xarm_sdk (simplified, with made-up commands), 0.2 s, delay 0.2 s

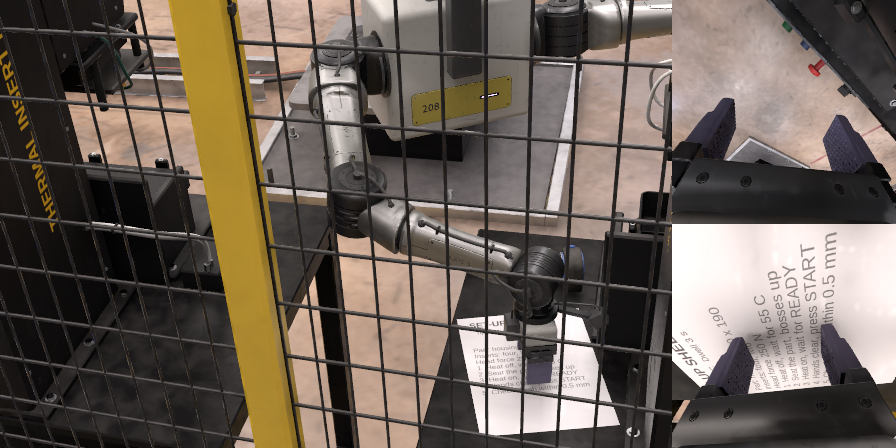R 642 -79 22, 0 0 -100, 98 -22 0, 72. L 440 451 188, 0 0 -100, 0 -100 0, 94. Base. Camera 1781 -600 1194, -80 15 -58, 24 97 -9
right.set_servo_cartesian([641.6, -79.3, 22.0, 179.8, -0.1, 77.4])
right.set_gripper_position(649)
left.set_servo_cartesian([439.7, 451.5, 188.0, -180.0, 0.0, 0.0])
left.set_gripper_position(850)
base.move(0.0, 0.0, 0.0)

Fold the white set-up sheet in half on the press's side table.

right.set_servo_cartesian([641.7, -79.5, 12.2, 179.9, -0.1, 77.5])
right.set_gripper_position(604)
left.set_servo_cartesian([439.8, 451.3, 187.7, -180.0, 0.0, 0.0])
base.move(-0.1, 0.1, 0.0)
